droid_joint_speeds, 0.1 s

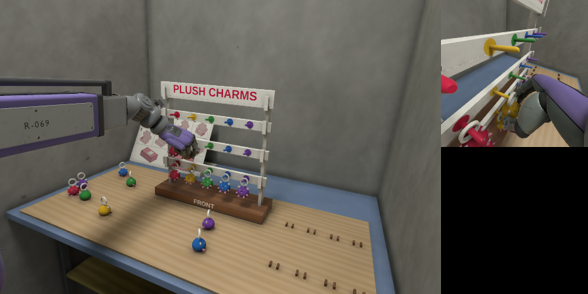R joints -10 86 74 -41 -60 109, 735 20 212, 50 14 -86, 25 -97 -1, 32, tips 15 21 121, 24 68 123, 6 68 123, -8 29 65, -17 31 57. Torso joints 695. Base. Camera 16 -500 515, 84 46 -30, 49 -87 4

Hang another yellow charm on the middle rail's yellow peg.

[0.01, -0.02, 0.083, 0.02, -0.01, -0.03, 0.82, 0.000, 0.000, 0.000, 0.000, 0.000, 0.000, 0.000, 0.000, 0.000, 0.000, 0.000, 0.000, 0.000, 0.000, 0.000, 0.000, 0.000, 0.000, 0.00]
